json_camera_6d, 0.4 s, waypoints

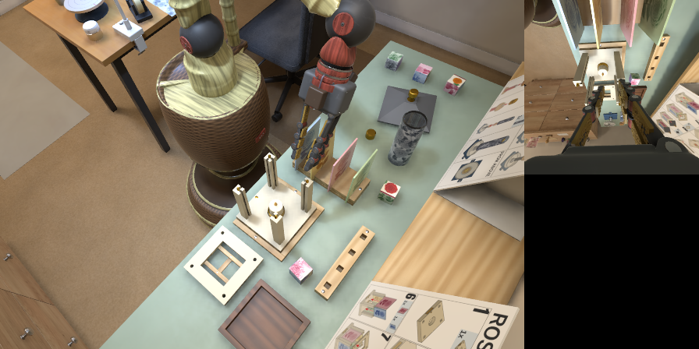R 93 -42 750, -20 78 59, 76 51 -41, 29. Camera 848, -9 -51 -86
{"arm": {"position": [0.093, -0.042, 0.750], "rotation": [0.620, -0.364, 0.695, 0.758, 0.506, -0.412], "gripper": 0.029}}

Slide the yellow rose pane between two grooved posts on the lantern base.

{"arm": {"position": [0.150, -0.109, 0.824], "rotation": [0.634, -0.379, 0.674, 0.752, 0.504, -0.425], "gripper": 0.029}}
